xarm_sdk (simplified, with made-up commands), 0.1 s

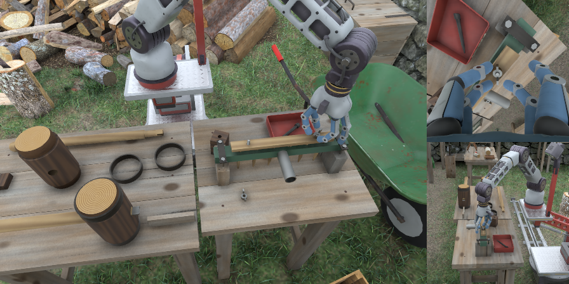R 733 483 166, 0 -1 -100, 80 59 0, 60, tips 19 -15 146, 18 61 150, -18 17 147, -18 -17 147. Base. Camera 1194 147 739, -63 5 -78, 11 99 -3
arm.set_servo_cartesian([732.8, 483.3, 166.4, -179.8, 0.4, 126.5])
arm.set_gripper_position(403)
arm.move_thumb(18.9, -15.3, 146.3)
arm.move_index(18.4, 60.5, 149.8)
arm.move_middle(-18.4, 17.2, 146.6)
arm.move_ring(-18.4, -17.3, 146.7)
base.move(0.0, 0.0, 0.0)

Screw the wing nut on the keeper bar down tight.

arm.set_servo_cartesian([732.7, 483.4, 166.5, -179.8, 0.4, 126.5])
arm.set_gripper_position(295)
arm.move_thumb(18.9, -14.8, 146.3)
arm.move_index(18.4, 41.5, 151.8)
arm.move_middle(-18.4, 14.6, 146.7)
arm.move_ring(-18.4, -14.7, 146.7)
